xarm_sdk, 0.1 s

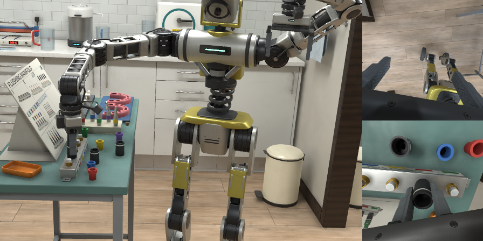R 563 -352 63, 0 0 -100, 80 60 0, 29. L 337 272 390, 0 0 -100, 0 -100 0, 110. Base. Camera 1832 334 626, -92 -24 -30, -27 96 5
right.set_servo_cartesian([562.6, -352.4, 63.5, 179.9, -0.1, 127.1])
right.set_gripper_position(223)
left.set_servo_cartesian([337.4, 272.3, 389.6, 180.0, 0.0, 0.1])
left.set_gripper_position(850)
base.move(0.0, 0.0, 0.0)

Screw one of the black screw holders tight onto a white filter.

right.set_servo_cartesian([563.4, -353.0, 63.5, 179.8, -0.1, 133.3])
right.set_gripper_position(1)
left.set_servo_cartesian([337.6, 272.2, 389.5, 180.0, 0.0, 0.1])
base.move(-0.1, 0.0, 0.0)
